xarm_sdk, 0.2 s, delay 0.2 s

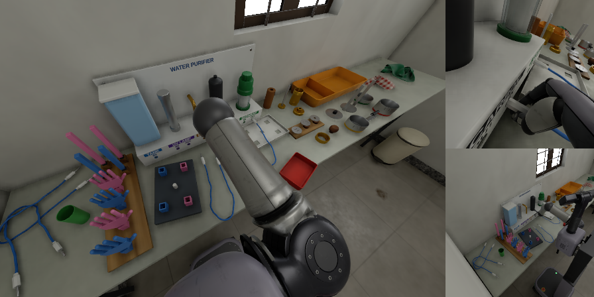R 593 -344 25, 49 -1 -87, -1 -100 0, 0, tips 8 38 101, 15 40 102, 6 39 51, -8 36 47. Base. Head -29 53. Camera 121 -38 623, 52 -29 -80, -48 -87 0
arm.set_servo_cartesian([592.6, -343.9, 24.7, 179.9, -29.0, -0.5])
arm.set_gripper_position(0)
arm.move_thumb(8.1, 37.7, 100.5)
arm.move_index(14.9, 39.6, 102.0)
arm.move_middle(5.9, 38.7, 50.8)
arm.move_ring(-8.3, 36.0, 46.7)
base.move(0.0, 0.0, 0.0)
head.move(-29.0, 53.0)

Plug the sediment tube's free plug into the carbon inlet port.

arm.set_servo_cartesian([592.8, -344.1, 25.9, 179.9, -29.7, -0.5])
arm.move_thumb(13.1, 23.5, 104.6)
arm.move_index(12.9, 55.6, 105.0)
arm.move_middle(5.4, 36.9, 58.8)
arm.move_ring(-8.3, 35.8, 52.9)
base.move(-0.5, 0.1, 0.0)
head.move(-29.1, 52.9)
